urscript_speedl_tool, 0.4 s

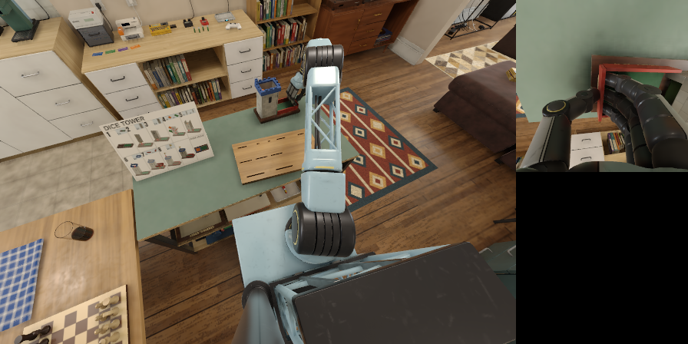R 238 784 982, -15 99 -6, -91 -16 -38, 0, tips 0 -14 175, 30 9 177, 0 8 178, -30 8 178. Camera 844, 0 87 49, 100 0 0

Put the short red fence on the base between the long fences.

speedl(in_tool([0.000, -0.004, 0.022, 0.00, 0.00, 0.00]), a=5)
rq_move(255)
set_thumb([0.000, 0.000, 0.000])
set_index([0.000, 0.000, 0.000])
set_middle([0.000, 0.000, 0.000])
set_ring([0.000, 0.000, 0.000])
